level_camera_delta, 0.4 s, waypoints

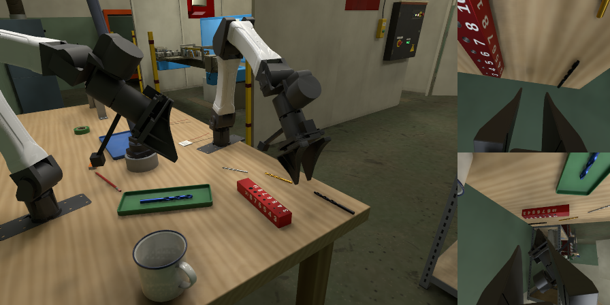R -126 239 526, 78 63 6, -26 23 94, 42. L 164 337 591, 28 79 -55, 89 0 46, 36. Camera 1230, -1 41 91, 100 3 0

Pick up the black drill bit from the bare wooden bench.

R500500500500500500500 L579509486498487500500
